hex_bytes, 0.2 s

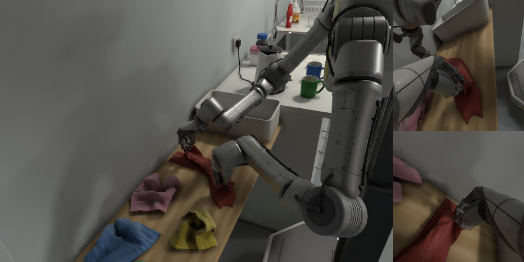R -81 761 1053, 0 100 0, -90 0 45, 0, tips 19 49 132, 23 62 136, 6 58 134, -11 55 131. L 56 763 833, 0 100 0, 15 0 -99, 0, tips 18 -49 132, 30 -59 136, 6 -58 136, -11 -52 132. Camera 818, -3 54 84, 100 6 0

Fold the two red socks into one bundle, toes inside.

8357AA81E800800800FFF8008008008008008008008008008008008007F186A813800800800FFF800800800800800800800800800800800800
